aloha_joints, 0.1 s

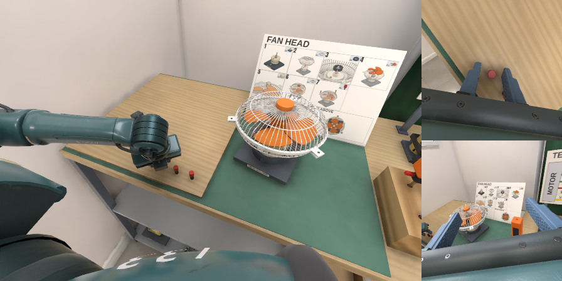R joints 17 39 56 140 -85 88 -3, 336 -330 1255, 86 50 -7, 50 -86 8, 110. L joints 63 67 -83 133 -135 93 111, 380 308 904, 33 31 -89, 70 -71 1, 36. Torso joints 412. Base. Head 23 45. Camera 104 32 1343, 66 28 -70, 39 -92 0
[1.103, 1.176, -1.446, 2.319, -2.351, 1.629, 1.942, 0.33, 0.289, 0.687, 0.985, 2.448, -1.492, 1.540, -0.052, 1.00, 0.412, 0.000, 0.000, 0.000, 0.399, 0.778]

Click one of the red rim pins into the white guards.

[1.103, 1.171, -1.447, 2.317, -2.352, 1.635, 1.942, 0.33, 0.289, 0.686, 0.986, 2.449, -1.491, 1.540, -0.052, 1.00, 0.412, 0.000, 0.000, 0.000, 0.398, 0.778]
